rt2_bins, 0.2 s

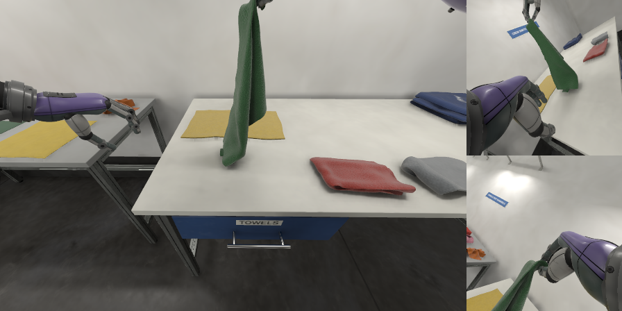R 660 -57 1210, 60 35 -72, 62 36 70, 1, tips 16 42 122, 21 59 125, 4 58 125, -12 53 122. L 521 264 964, 24 -24 -94, -66 67 -34, 50, tips 15 -14 124, 21 -79 125, 4 -79 125, -13 -80 122. Base. Head 0 40. Camera 209 0 1170, 76 0 -65, 0 -100 0

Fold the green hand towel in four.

0 132 127 146 134 121 133 255 128 128 128 128 128 128 128 128 128 128 128 128 128 128 128 128 128 128 121 128 128 128 128 128 128 128 128 128 128 128 128 128 128 128 128 128
